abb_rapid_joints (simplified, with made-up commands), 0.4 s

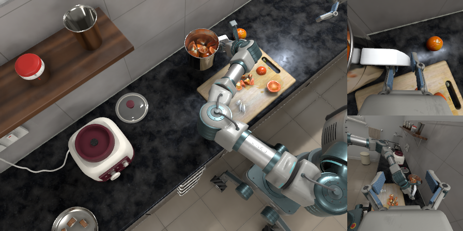R joints 35 56 1 128 -63 55 -38, 406 -179 425, 34 94 -7, 90 -30 32, 96. L joints 88 12 -100 89 -135 57 70, 602 -93 106, 63 -30 -72, -42 -91 1, 28. Torso joints 377. Camera 254 533 1086, 26 -23 -94, -70 -71 -2
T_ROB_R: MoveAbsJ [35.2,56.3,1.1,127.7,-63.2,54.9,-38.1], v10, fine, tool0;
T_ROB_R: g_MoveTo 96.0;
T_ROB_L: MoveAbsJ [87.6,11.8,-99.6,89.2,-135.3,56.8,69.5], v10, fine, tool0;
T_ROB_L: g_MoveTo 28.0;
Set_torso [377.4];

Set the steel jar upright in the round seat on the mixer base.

T_ROB_R: MoveAbsJ [34.4,56.2,1.4,127.9,-63.2,54.8,-38.4], v10, fine, tool0;
T_ROB_L: MoveAbsJ [87.9,11.2,-99.9,89.2,-136.0,58.3,69.1], v20, fine, tool0;
T_ROB_L: g_MoveTo 0.2;
Set_torso [380.4];
